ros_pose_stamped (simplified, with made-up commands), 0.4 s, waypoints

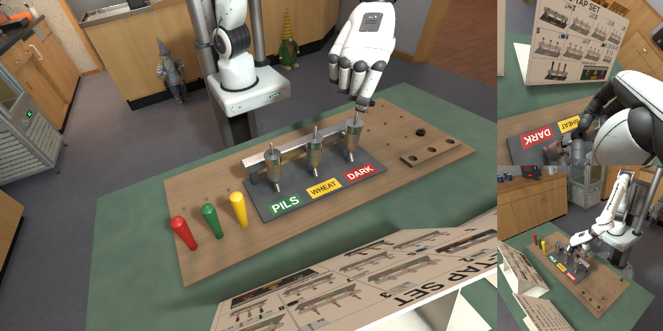R 648 118 195, 0 0 -100, 63 -77 0, 6, tips 25 47 154, 26 85 156, 9 64 89, -14 60 80, -31 59 72. Base. Camera 1019 -262 518, -69 16 -70, 36 92 -14
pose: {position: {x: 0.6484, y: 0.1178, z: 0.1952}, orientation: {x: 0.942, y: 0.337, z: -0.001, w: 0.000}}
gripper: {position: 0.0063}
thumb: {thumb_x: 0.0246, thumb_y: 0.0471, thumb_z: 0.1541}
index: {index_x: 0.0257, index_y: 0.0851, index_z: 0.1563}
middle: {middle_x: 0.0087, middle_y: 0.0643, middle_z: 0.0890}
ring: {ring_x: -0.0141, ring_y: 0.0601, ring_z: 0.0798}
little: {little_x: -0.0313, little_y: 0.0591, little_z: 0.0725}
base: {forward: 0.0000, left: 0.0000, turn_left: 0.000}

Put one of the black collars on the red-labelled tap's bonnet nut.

pose: {position: {x: 0.6449, y: 0.1039, z: 0.1895}, orientation: {x: 0.939, y: 0.344, z: -0.001, w: -0.001}}
gripper: {position: 0.0000}
thumb: {thumb_x: 0.0254, thumb_y: 0.0518, thumb_z: 0.1526}
index: {index_x: 0.0260, index_y: 0.0812, index_z: 0.1538}
middle: {middle_x: 0.0088, middle_y: 0.0644, middle_z: 0.0890}
ring: {ring_x: -0.0143, ring_y: 0.0604, ring_z: 0.0796}
little: {little_x: -0.0302, little_y: 0.0590, little_z: 0.0730}
